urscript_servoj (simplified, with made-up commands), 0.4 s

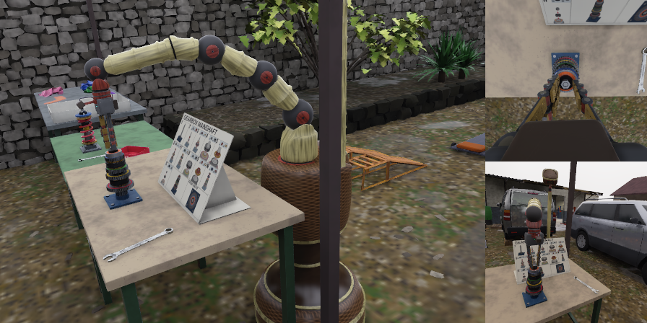R joints 15 38 11 51 0 81 162, 758 -199 238, -1 1 -100, -5 100 1, 29. Torso joints 106. Base. Camera 985 1333 670, -42 -84 -35, -88 48 -7
servoj([0.2704, 0.6715, 0.1837, 0.8822, 0.0069, 1.4068, 2.8248])
rq_move(199)
set_torso([0.106])
set_base([0.000, 0.000, 0.0000])

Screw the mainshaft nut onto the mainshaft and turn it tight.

servoj([0.2696, 0.6776, 0.1800, 0.8755, 0.0026, 1.4148, 1.9667])
